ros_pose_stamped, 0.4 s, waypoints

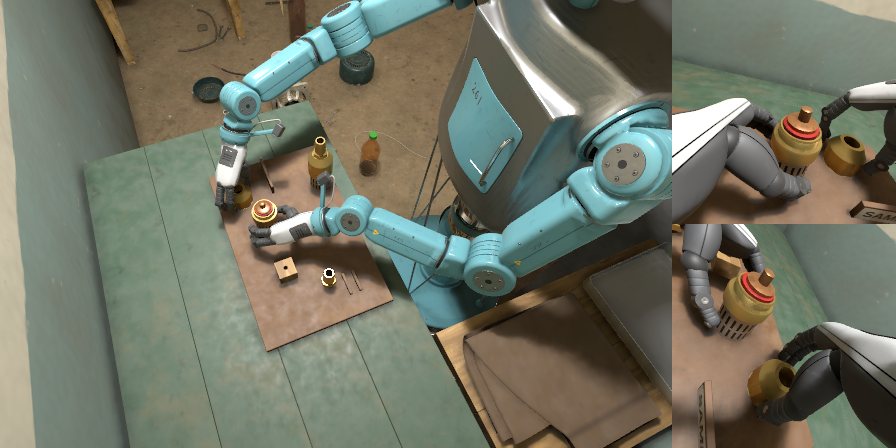R 627 -115 823, 0 0 -100, 61 79 0, 63, tips 15 8 125, 24 86 126, 6 87 125. L 574 -24 827, 40 -70 -59, -87 -50 0, 61, tips 15 -9 124, 21 -85 126, 4 -85 125. Base. Camera 569 457 1664, -15 -45 -88, -96 26 3
right_pose: {position: {x: 0.6266, y: -0.1147, z: 0.8228}, orientation: {x: -0.324, y: -0.946, z: -0.001, w: 0.001}}
right_gripper: {position: 0.0635}
right_thumb: {thumb_x: 0.0151, thumb_y: 0.0080, thumb_z: 0.1247}
right_index: {index_x: 0.0237, index_y: 0.0864, index_z: 0.1256}
right_middle: {middle_x: 0.0063, middle_y: 0.0867, middle_z: 0.1253}
left_pose: {position: {x: 0.5740, y: -0.0244, z: 0.8270}, orientation: {x: 0.772, y: -0.447, z: 0.391, w: 0.226}}
left_gripper: {position: 0.0609}
left_thumb: {thumb_x: 0.0152, thumb_y: -0.0094, thumb_z: 0.1244}
left_index: {index_x: 0.0211, index_y: -0.0852, index_z: 0.1255}
left_middle: {middle_x: 0.0043, middle_y: -0.0854, middle_z: 0.1254}
base: {forward: 0.0000, left: 0.0000, turn_left: 0.000}

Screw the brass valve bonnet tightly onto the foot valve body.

right_pose: {position: {x: 0.6266, y: -0.1147, z: 0.8230}, orientation: {x: -0.324, y: -0.946, z: -0.001, w: 0.001}}
right_gripper: {position: 0.0624}
right_thumb: {thumb_x: 0.0150, thumb_y: 0.0107, thumb_z: 0.1240}
right_index: {index_x: 0.0235, index_y: 0.0851, index_z: 0.1255}
right_middle: {middle_x: 0.0063, middle_y: 0.0855, middle_z: 0.1255}
left_pose: {position: {x: 0.5747, y: -0.0253, z: 0.8261}, orientation: {x: 0.773, y: -0.446, z: 0.391, w: 0.226}}
left_gripper: {position: 0.0591}
left_thumb: {thumb_x: 0.0150, thumb_y: -0.0108, thumb_z: 0.1245}
left_index: {index_x: 0.0211, index_y: -0.0829, index_z: 0.1256}
left_middle: {middle_x: 0.0043, middle_y: -0.0822, middle_z: 0.1254}
base: {forward: 0.0001, left: -0.0001, turn_left: 0.000}
